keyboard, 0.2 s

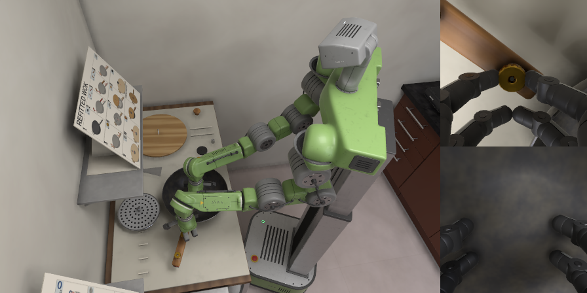R -82 1297 731, -1 100 0, -1 0 -100, 70, tips 18 -43 146, 18 43 147, -18 43 147, -18 -43 147. L -106 1224 530, 0 100 0, -42 0 91, 19, tips 18 16 147, 18 -19 147, -18 -8 144, -18 7 144. Base. Camera 1327, 2 78 63, 100 -2 0

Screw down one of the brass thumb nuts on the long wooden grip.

R> x2 L> d1 s2 e4 x16 thumb 0 -3 -1 index 0 6 -3 middle 0 4 -2 ring 0 -4 -2
